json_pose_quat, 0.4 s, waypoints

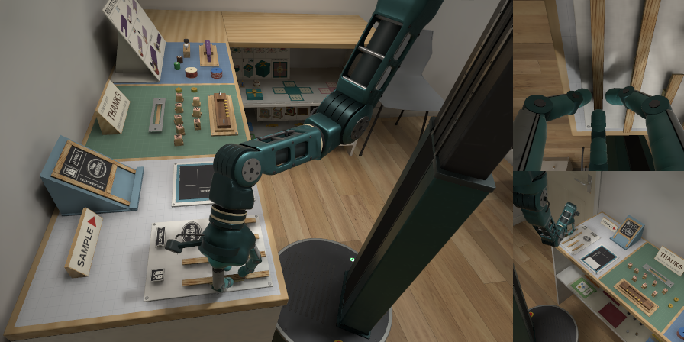R 268 395 887, -9 -6 -99, -2 -100 6, 20, tips 0 -19 152, 16 9 152, -16 9 152. Base. Camera 152 683 1456, 21 -70 -68, -94 -35 7
{"arm": {"position": [0.268, 0.395, 0.887], "rotation": [0.028, 0.999, -0.010, -0.043], "gripper": 0.020, "thumb": [0.000, -0.019, 0.152], "index": [0.016, 0.009, 0.152], "middle": [-0.016, 0.009, 0.152]}, "base": [0.000, 0.000, 0.000]}

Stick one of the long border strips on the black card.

{"arm": {"position": [0.268, 0.395, 0.881], "gripper": 0.021, "thumb": [0.000, -0.018, 0.152]}}
